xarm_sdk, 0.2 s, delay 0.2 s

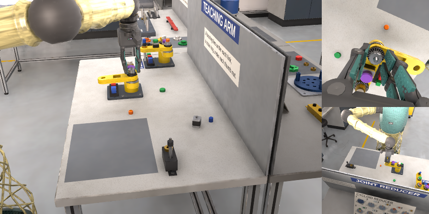R 726 64 166, 1 0 -100, -100 -9 -1, 34. Base. Camera 699 -1199 652, 9 88 -47, 99 -12 -2
arm.set_servo_cartesian([725.6, 63.6, 165.8, -179.6, 0.2, -84.6])
arm.set_gripper_position(257)
base.move(0.0, 0.0, 0.0)

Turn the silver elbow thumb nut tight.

arm.set_servo_cartesian([725.5, 62.7, 165.5, -179.7, 0.2, -37.3])
base.move(0.2, 0.0, 0.0)
